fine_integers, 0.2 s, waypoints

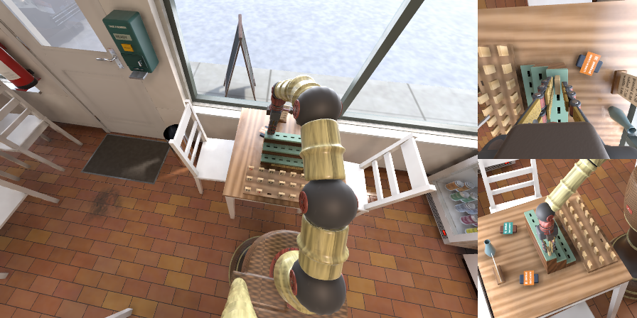R 752 134 937, -1 0 -100, 100 1 -1, 19. Base. Camera 48 205 1756, 50 9 -86, 18 -98 0
75186,13371,93743,-22092,-22263,99,1920,0,0,0

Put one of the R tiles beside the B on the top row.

75273,13345,94872,-22219,-22139,41,1910,66,54,6
